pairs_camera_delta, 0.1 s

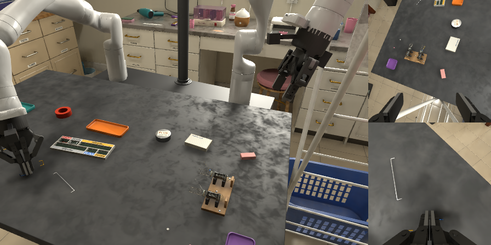R -435 119 727, 21 95 21, -85 28 -44, 1. L 242 -80 647, -37 85 38, 6 -39 92, 85. Camera 536, 1 -83 -56

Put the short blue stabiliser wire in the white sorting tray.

R: position x=+1 y=+2 z=+2 rotation rx=+0.1 ry=+0.0 rz=-0.2 grip=-1
